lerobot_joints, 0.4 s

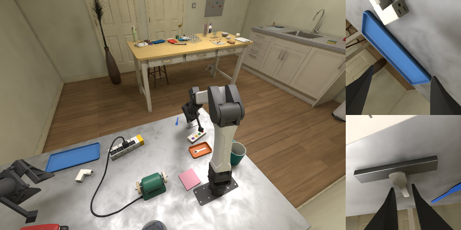R joints -13 19 109 24 81 -17, 463 -382 15, 48 5 -87, -10 100 0, 23. L joints -33 -24 136 39 53 1, 306 334 105, 65 -30 -69, -19 82 -54, 75. Camera -83 -33 652, 68 -29 -67, -39 -92 0
{"right_j1.pos": -13.5, "right_j2.pos": 18.8, "right_j3.pos": 109.3, "right_j4.pos": 24.2, "right_j5.pos": 81.0, "right_j6.pos": -17.0, "right_grip.pos": 31, "left_j1.pos": -32.5, "left_j2.pos": -23.9, "left_j3.pos": 136.2, "left_j4.pos": 38.6, "left_j5.pos": 52.7, "left_j6.pos": 1.1, "left_grip.pos": 100}

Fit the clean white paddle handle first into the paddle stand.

{"right_j1.pos": -13.5, "right_j2.pos": 18.9, "right_j3.pos": 109.6, "right_j4.pos": 23.8, "right_j5.pos": 81.0, "right_j6.pos": -17.0, "right_grip.pos": 17, "left_j1.pos": -32.5, "left_j2.pos": -23.9, "left_j3.pos": 136.2, "left_j4.pos": 38.6, "left_j5.pos": 52.7, "left_j6.pos": 1.1, "left_grip.pos": 100}
